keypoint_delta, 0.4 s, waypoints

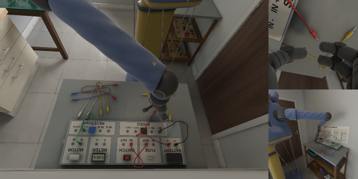R 185 692 306, 20 95 24, -45 -12 88, 21, tips 0 -23 158, 15 20 160, -15 20 160. Base. Camera 793, 7 86 51, 100 -8 0

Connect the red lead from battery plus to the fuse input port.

R494572501508495521513492512t500501499i500501500m500501500 B500500499
